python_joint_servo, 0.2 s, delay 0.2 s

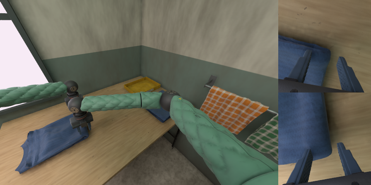R joints 77 -11 -94 93 79 -84 58, 481 416 59, -8 8 -99, 72 -69 -11, 46. L joints 93 78 -108 108 84 -81 77, 642 579 59, -8 8 -99, 72 -69 -11, 47. Torso joints 657. Base. Head 8 35. Camera 149 22 633, 81 11 -58, 14 -99 1
right.servo_j([1.337, -0.198, -1.632, 1.618, 1.387, -1.467, 1.014])
right.gripper.move(0.046)
left.servo_j([1.630, 1.368, -1.894, 1.884, 1.461, -1.421, 1.337])
left.gripper.move(0.047)
torso.move(0.657)
base.move(0.000, 0.000, 0.000)
head.move(0.138, 0.610)

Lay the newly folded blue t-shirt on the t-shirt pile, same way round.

right.servo_j([1.308, -0.204, -1.658, 1.597, 1.360, -1.446, 1.005])
left.servo_j([1.591, 1.365, -1.902, 1.881, 1.439, -1.378, 1.345])
